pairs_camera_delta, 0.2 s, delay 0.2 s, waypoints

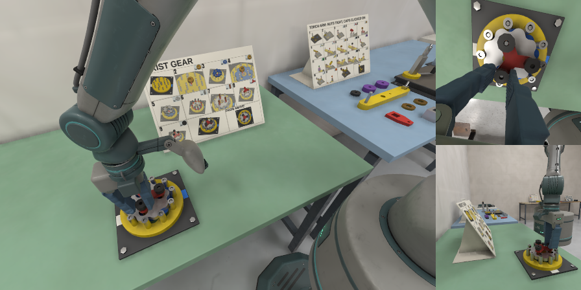R -173 140 472, 4 72 69, 95 -23 19, 26. Camera 499, -4 -72 -69

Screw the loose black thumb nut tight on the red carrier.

position x=+1 y=+4 z=-5 rotation rx=+0.6 ry=+21.0 rz=+20.0 grip=-8
